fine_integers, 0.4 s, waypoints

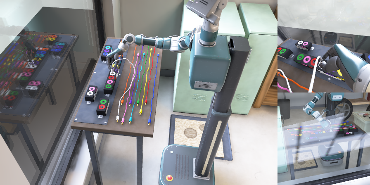R 580 -218 78, -8 64 -77, 100 8 -3, 2, tips 15 34 125, 16 57 125, 7 45 62, -10 43 56, -22 41 51. Base. Camera 196 1061 1120, 12 -72 -69, -99 -16 0
58045,-21838,7839,-17344,-18644,-5974,236,1481,3387,12466,1591,5729,12520,653,4517,6230,-1004,4329,5577,-2186,4141,5069,0,0,0

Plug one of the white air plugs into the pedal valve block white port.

57957,-21780,7179,-17351,-18635,-5949,0,1586,5492,11663,1998,3611,11662,647,4518,6305,-1016,4355,5558,-2122,4053,5137,3,0,4
